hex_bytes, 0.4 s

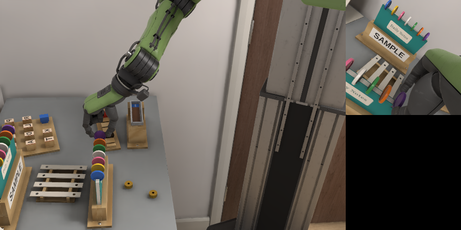R -166 634 881, -5 100 2, -99 -4 -15, 16, tips 15 25 124, 15 66 126, 6 45 63, -11 43 56. Base. Camera 787, 3 54 84, 100 -5 0

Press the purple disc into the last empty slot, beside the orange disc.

7FF7FF8678118017FEFD47FC7E380C7FF81C80E8007FF82880D7F2819800800800
